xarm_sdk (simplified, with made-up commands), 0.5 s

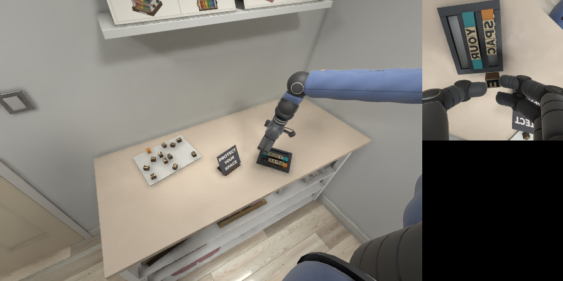R 667 -500 116, 14 9 -99, -62 78 -1, 16, tips 0 -21 158, 15 19 160, -15 16 159. Camera 132 -36 806, 67 -23 -70, -32 -95 0
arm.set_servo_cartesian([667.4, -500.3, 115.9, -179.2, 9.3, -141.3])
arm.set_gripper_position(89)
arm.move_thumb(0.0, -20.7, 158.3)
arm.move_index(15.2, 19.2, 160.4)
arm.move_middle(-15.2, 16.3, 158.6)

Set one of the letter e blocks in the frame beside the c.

arm.set_servo_cartesian([657.4, -515.0, 58.4, -178.9, 9.1, -140.2])
arm.set_gripper_position(6)
arm.move_thumb(0.0, -17.3, 156.6)
arm.move_index(15.2, 15.0, 158.5)
arm.move_middle(-15.2, 16.3, 158.2)
